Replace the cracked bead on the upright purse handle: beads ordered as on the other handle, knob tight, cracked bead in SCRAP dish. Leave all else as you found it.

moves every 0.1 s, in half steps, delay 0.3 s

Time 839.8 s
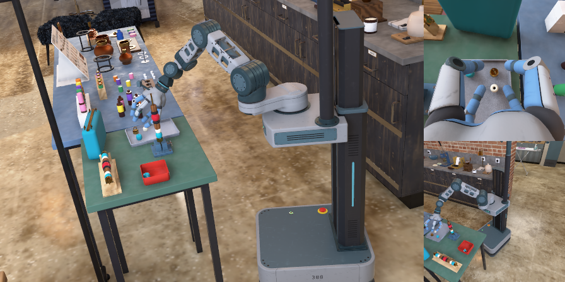C528 R392738757433571478525550583065t500458658i542500657m500542657r458500657e478647742

R502534501i489500500m500488500r512500500
R502520501t500506500i495500500m500495500r505500500
Ri495500500m500495500r505500500
R500500500t500503498i498500498m500497498r503500498
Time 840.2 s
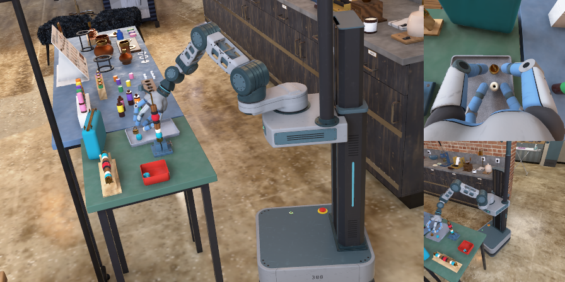C528 R392744757433571478525550583042t500471658i531500658m500532658r469500658e477650744

Rt500504497i493500496m500492496r508500496
Rt500506496i490500495m500488494r512500494
Rt500505498
hold
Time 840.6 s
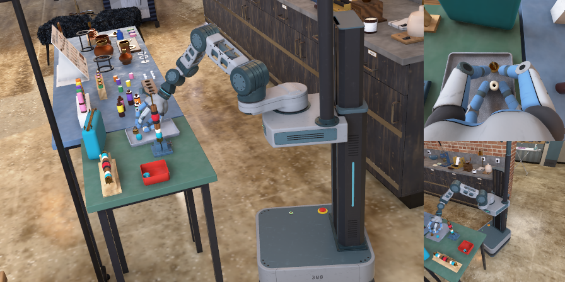C528 R392746757433571478525550583031t500476658i525500657m500527658r473500658e476651744

hold
hold
R500496500
R500474500
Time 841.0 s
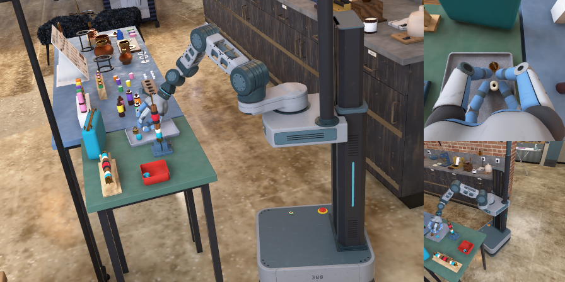C528 R392746757433571478525550583024t500482654i515500653m500525657r475500657e476651744

R501448498
R507422488
R513404474500502500500e534440451
R518398458e541440436
R523400449500502500500
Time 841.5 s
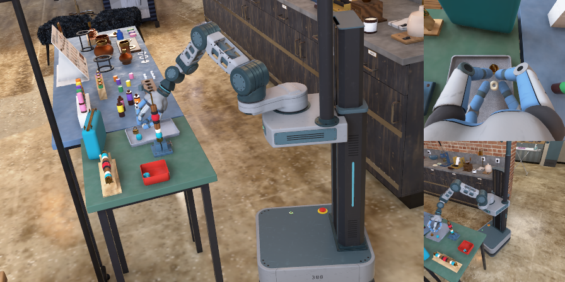C528 R392741757433571478525550583024t500482654i515500653m500525657r475500657e478648743

R525402446500502500500
R526402444498504499500
R526402442
R526404444500502500500
